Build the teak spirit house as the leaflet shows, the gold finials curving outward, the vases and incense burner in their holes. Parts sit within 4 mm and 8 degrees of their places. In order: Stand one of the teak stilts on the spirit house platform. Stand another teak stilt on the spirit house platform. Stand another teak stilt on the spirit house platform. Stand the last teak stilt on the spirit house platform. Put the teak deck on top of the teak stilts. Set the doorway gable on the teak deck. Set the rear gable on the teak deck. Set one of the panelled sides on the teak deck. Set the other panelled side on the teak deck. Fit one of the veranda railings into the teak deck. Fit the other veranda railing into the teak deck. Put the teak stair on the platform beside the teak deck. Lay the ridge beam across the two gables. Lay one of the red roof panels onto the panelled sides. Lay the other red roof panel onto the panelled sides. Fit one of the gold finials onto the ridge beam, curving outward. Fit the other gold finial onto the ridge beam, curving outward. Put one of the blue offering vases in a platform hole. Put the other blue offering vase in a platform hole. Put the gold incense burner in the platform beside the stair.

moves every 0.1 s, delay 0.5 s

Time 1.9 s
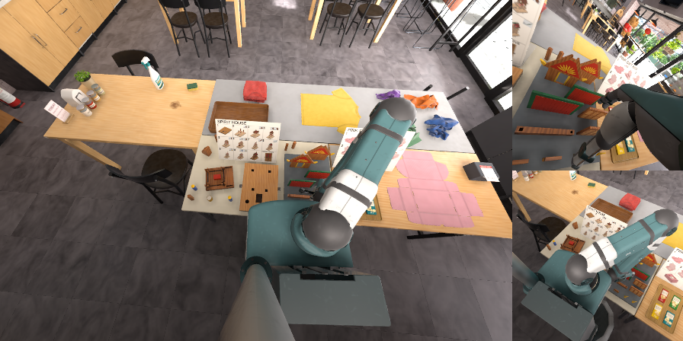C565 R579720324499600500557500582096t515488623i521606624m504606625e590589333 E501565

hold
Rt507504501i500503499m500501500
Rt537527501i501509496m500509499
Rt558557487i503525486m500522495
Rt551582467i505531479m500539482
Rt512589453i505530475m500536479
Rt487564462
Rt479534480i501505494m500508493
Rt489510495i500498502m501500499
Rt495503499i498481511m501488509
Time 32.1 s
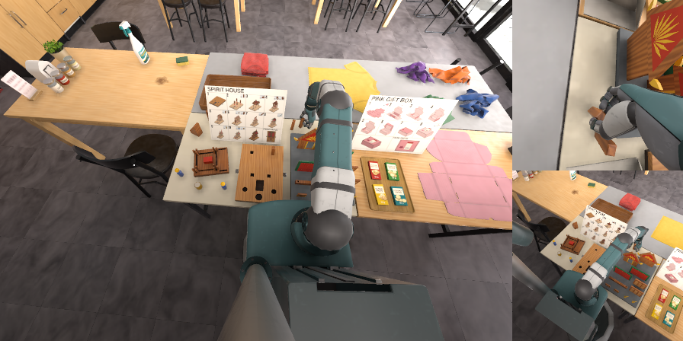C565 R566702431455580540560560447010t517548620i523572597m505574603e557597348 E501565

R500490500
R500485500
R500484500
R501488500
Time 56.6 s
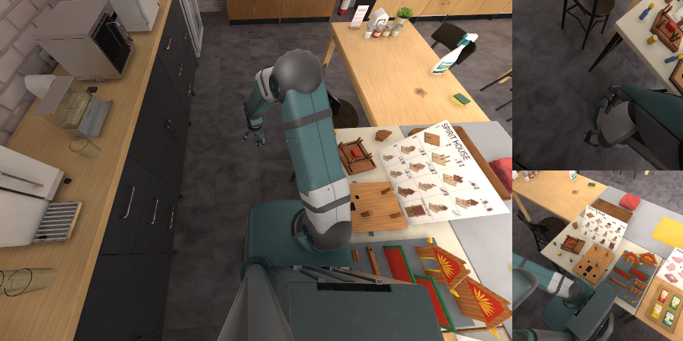C565 R489685378441580493580560506039t515522624i524575596m505578602e518556326 E501565

B543500501
B531500501
B515500500
B505500496
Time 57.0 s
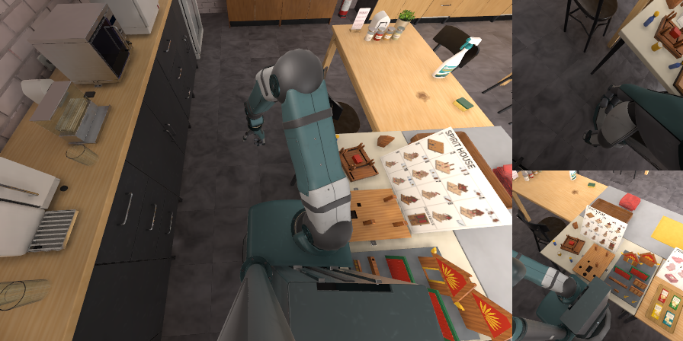C565 R489685378441580493580560506039t515522624i524575596m505578602e518556328 E501565

B503500488
B506500477
R501501503 B510500467
B514499458
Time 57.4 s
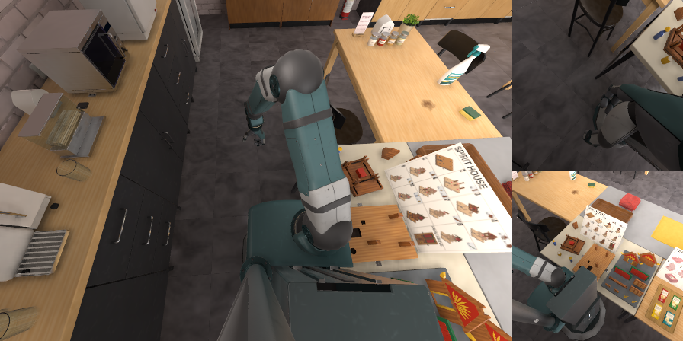C565 R489686377441580493580560506039t515522624i524575596m505578602e518556325 E501565

R501500500 B517499450
B519499443
R501500501 B521499437
B522499431
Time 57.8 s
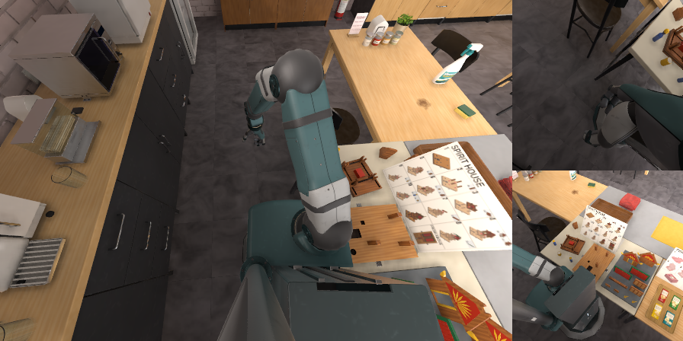C565 R489685378441580493580560506039t515522624i524575596m505578602e519556325 E501565

R501500500500501500500 B524498426
R501500500 B525498422
B526498422
B526498422
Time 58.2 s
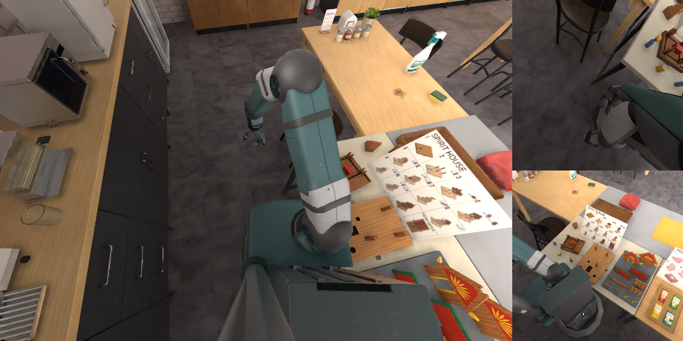C565 R489685378441580493580560506039t515522624i524575596m505578602e521556327 E501565

B526498422
B525498424
B524498427
B522498432
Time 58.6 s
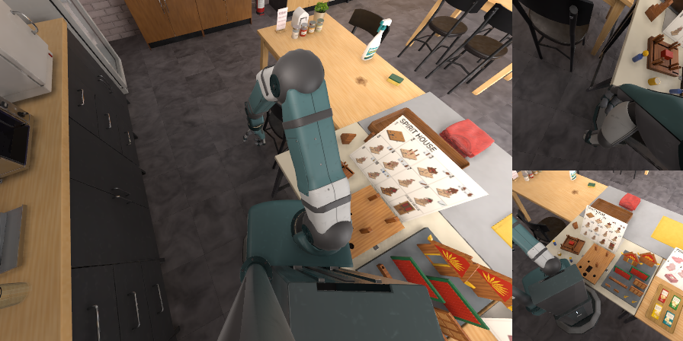C565 R490685378441580493580560505039t515522624i524575596m505578602e521556328 E501565

B520498438
B519499445
B516499453
R499500499 B513499461
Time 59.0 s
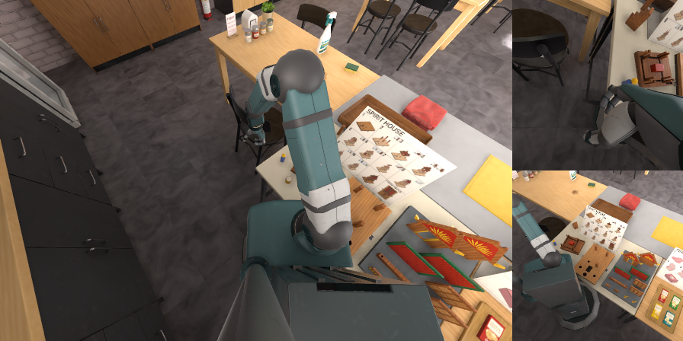C565 R490685378441580493580560505039t515522624i524575596m505578602e521556327 E501565

B510499469
B506499480
R499500500500499500500 B503499490
R499499499
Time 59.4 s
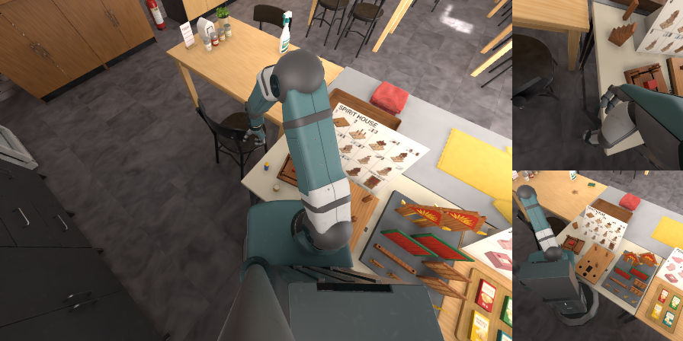C565 R489685378441580493580560505039t515522624i524575596m505578602e520556327 E501565

hold
hold
B500500500
E491499
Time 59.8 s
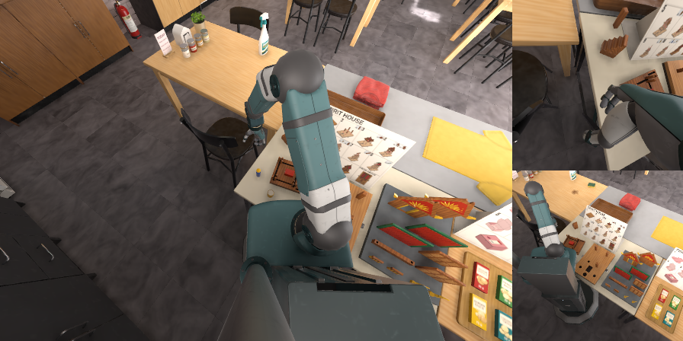C565 R489685378441580493580560505039t515522624i524575596m505578602e518556325 E501565

E469497
E437493
E404489
E377486
E361484
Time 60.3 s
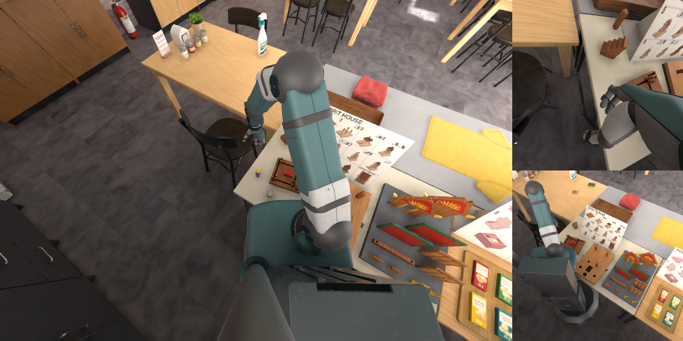C565 R489685378441580493580560506039t515522624i524575596m505578602e518556325 E501565

E357484
E366485
E387488
E418491
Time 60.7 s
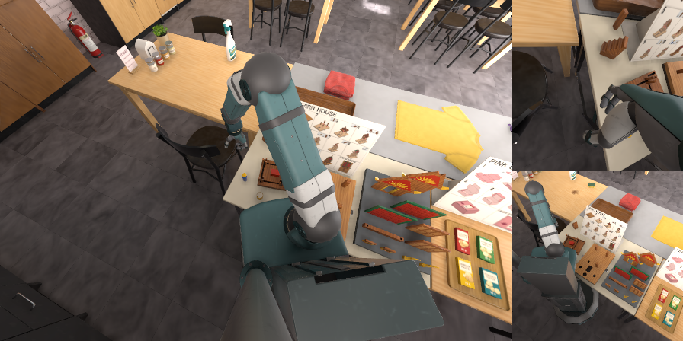C563 R449686368445580476575560528039t515522624i524575596m505578602e492557326 E485563

hold
hold
hold
hold
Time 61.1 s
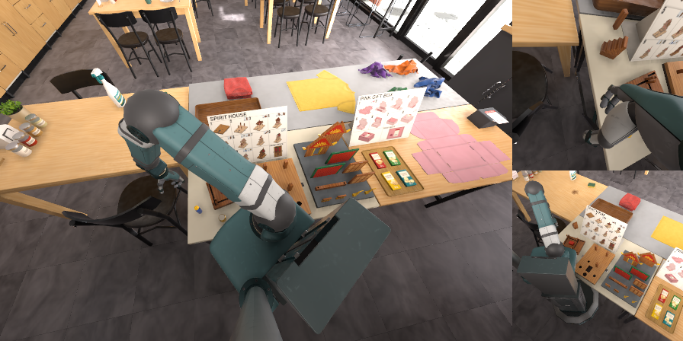C559 R382687315468580449546560566039t515522624i524575596m505578602e442558305 E450559

hold
hold
hold
R500500505500498500500
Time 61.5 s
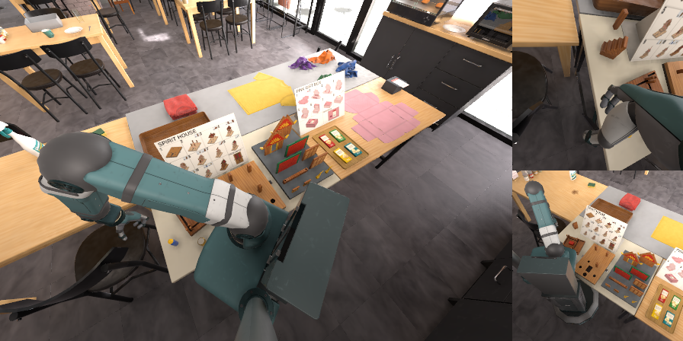C558 R368687287480580444530560574039t515522624i524575596m505578602e428558290 E438558

R500500512500495500500
R500500522500491500500
R499500532500487500500
R499500541500482500500
R499501548499479501500
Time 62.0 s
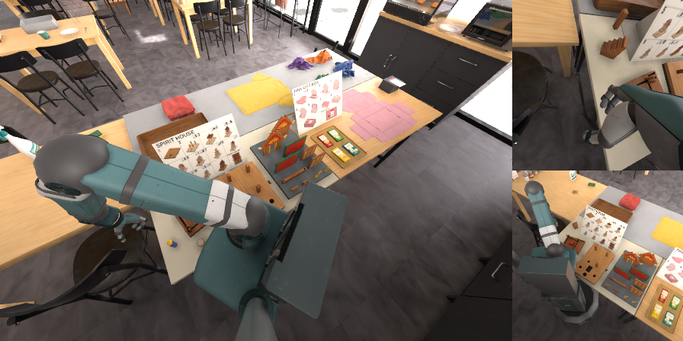C557 R368687288481580444529560575039t515522624i524575596m505578602e428558290 E437558

R499501551500478501500
R499501551500478501500
R499500551500477501500
R500500551500476500500
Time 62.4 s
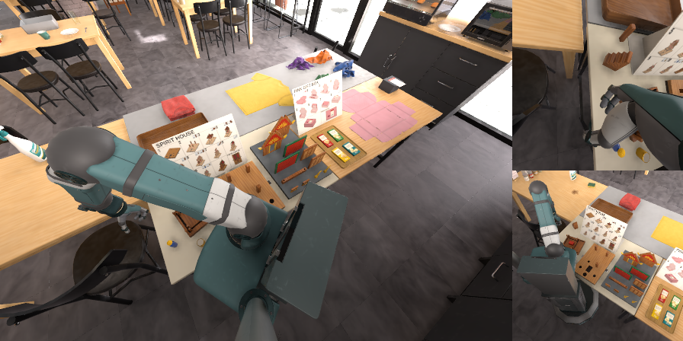C558 R368687301492580440514560579039t515522624i524575596m505578602e427560298 E437558

R499500551500476500500
R499501550500476501500
R499501550500475501500
R500501550500475501500
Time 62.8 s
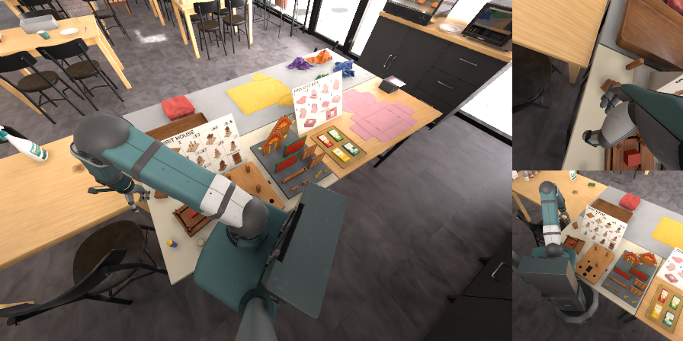C558 R368687326515579441482561577039t515522624i524575596m505578602e427565311 E437558

R500501550500475501500
R499501549500475501500
R499501543500477501500
R499500536500480501500
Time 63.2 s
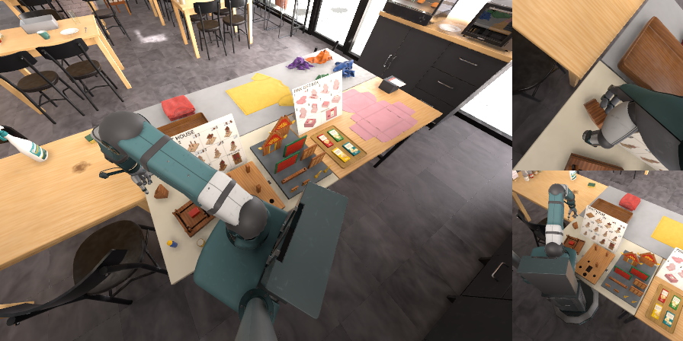C558 R368688346533579449458561567039t515522624i524575596m505578602e427573322 E437558

R499500527500486500500
R500500518500491500500
R500500509500495501500
R500500504500498501500
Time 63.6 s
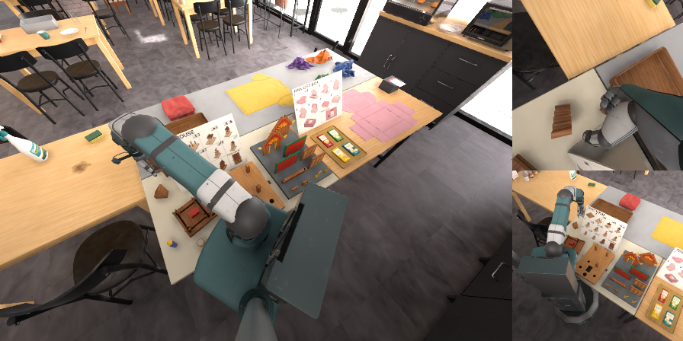C558 R368688369550579466435561545039t515522624i524575596m505578602e427585332 E437558

R500500502500499500500
hold
hold
hold
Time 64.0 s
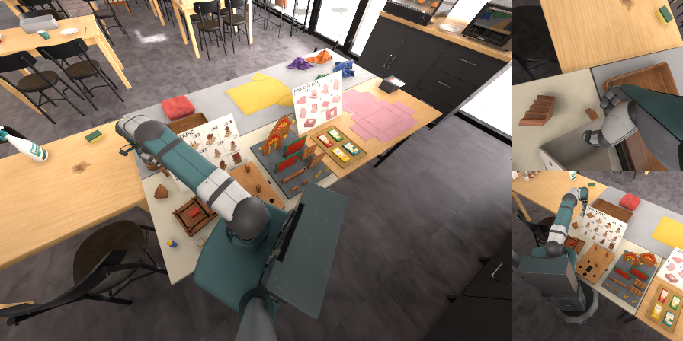C558 R368688376554580472429560537039t515522624i524575596m505578602e427592335 E437558

hold
R501503500500503500500
R503506499499506499500
R505510499499511498500
R505513499498514498500
R504518499499512498500
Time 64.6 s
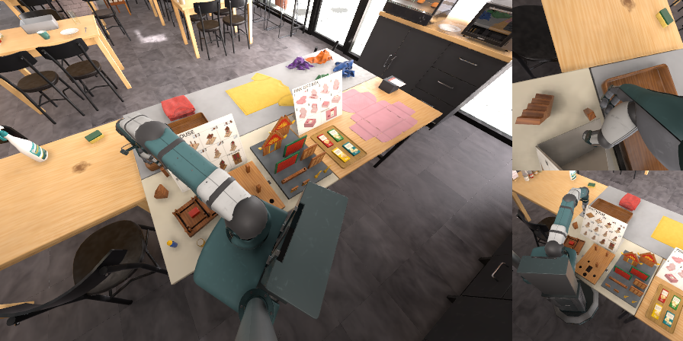C558 R368688377554580472429560536039t515522624i524575596m505578602e427592335 E437558

R502522499499508498500
R501522499
R501520499
R501515499
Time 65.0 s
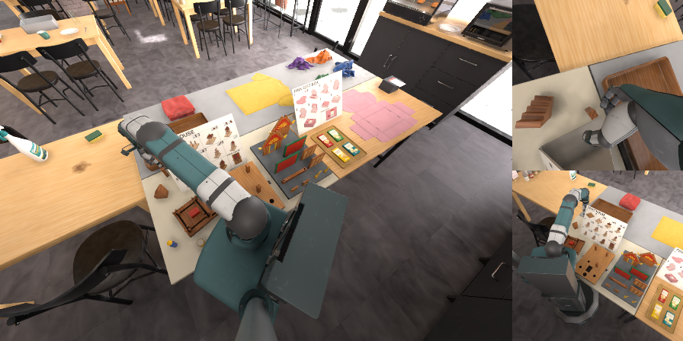C558 R369691376551578465435562544039t515522624i524575596m505578602e427595337 E437558

R501508499
R501504499
R501501499
hold
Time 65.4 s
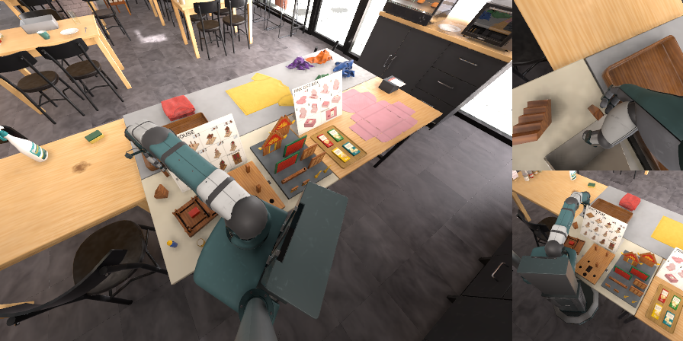C558 R370700376550576459441565549039t515522624i524575596m505578602e426602337 E437558

hold
Rt500506500
Rt499511500
Rt501519495
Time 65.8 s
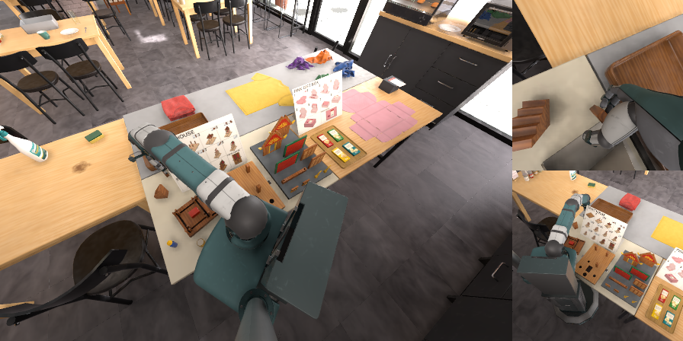C558 R371704375550577459441564549039t515522624i524575596m505578602e426603338 E437558

Rt502519495
Rt503519494
Rt502515495
Rt502514495
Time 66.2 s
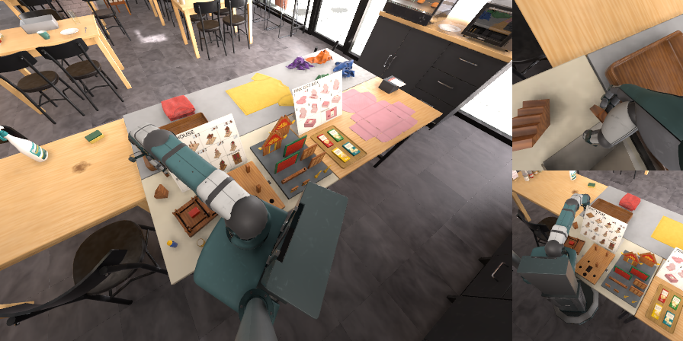C558 R371704375549577459441564549035t515527624i524575596m505578602e426602338 E437558

Rt502513494
Rt503515492
Rt503517489i500499500m500499500
Rt503517488
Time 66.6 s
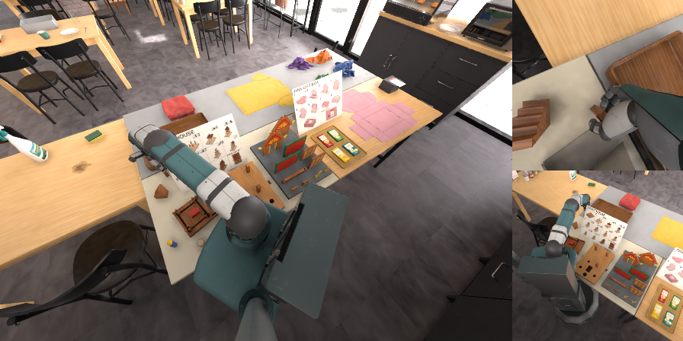C558 R371704375549577459441564549012t518549618i524575596m504578602e426602338 E437558

R500501500t502518487
R500500500
R500496500t501518487
R500490500
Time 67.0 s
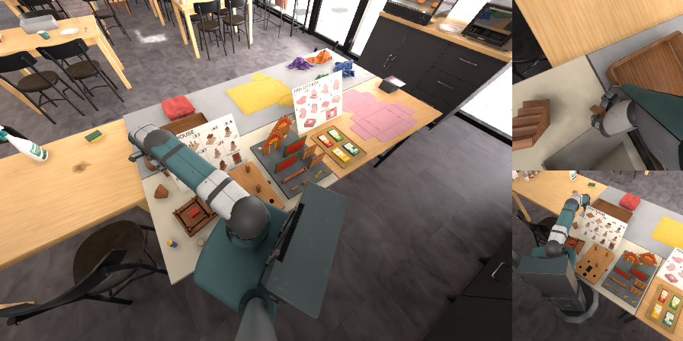C558 R371703375549577459441564549010t519554617i524577595m504579602e426602338 E437558

R500485500
R500484500
R500488500
R500493500
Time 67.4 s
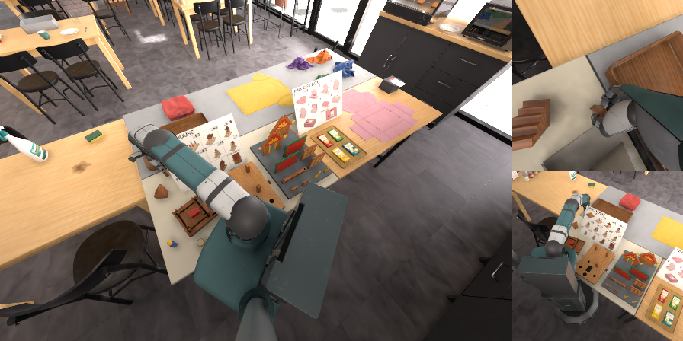C558 R371703375549577459441564549009t519555617i524578595m504580602e426602337 E437558

hold
R500499500
hold
hold
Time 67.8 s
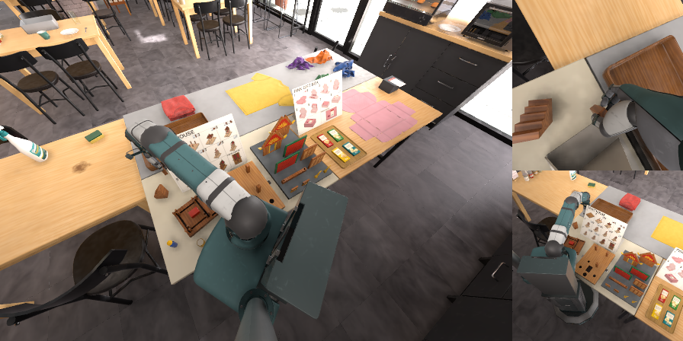C558 R371697375549577459441564549010t519555617i524578595m504580602e427597337 E437558

R500495499
R500488498
R499478497501499501500
R500470495
R502467492
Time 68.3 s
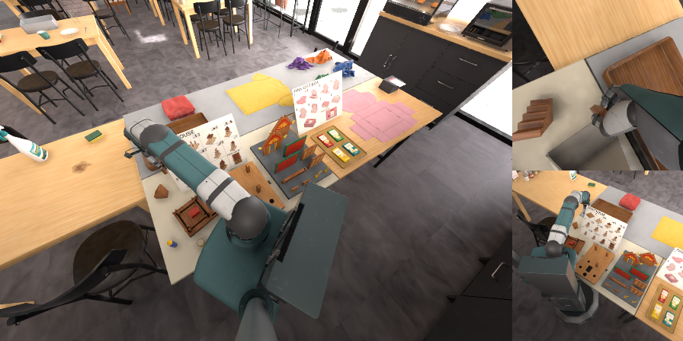C558 R371696375550577459441564549010t519555617i524578595m504580602e427597337 E437558

R505470487500500500500
R513477478
R520483470500501500500
R524487463500502500500
